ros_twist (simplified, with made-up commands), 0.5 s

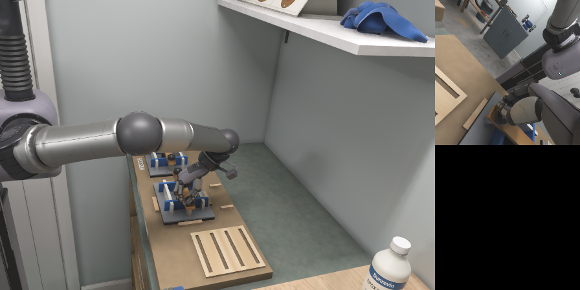R 454 -158 97, 0 0 -100, -100 7 0, 0, tips 25 42 98, 20 48 105, 5 51 105, -9 36 48. Base. Camera 236 -925 679, 31 84 -45, 95 -31 9

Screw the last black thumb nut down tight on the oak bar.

twist: {linear: {x: -0.001, y: -0.010, z: 0.000}, angular: {x: 0.00, y: 0.00, z: 0.00}}
gripper: {position: 0.029}
thumb: {thumb_x: -0.001, thumb_y: -0.017, thumb_z: 0.003}
index: {index_x: 0.000, index_y: 0.022, index_z: 0.002}
middle: {middle_x: 0.000, middle_y: 0.019, middle_z: 0.002}
ring: {ring_x: 0.000, ring_y: -0.003, ring_z: 0.011}
cmd_vel: {linear: {x: 0.000, y: 0.000}, angular: {z: 0.000}}
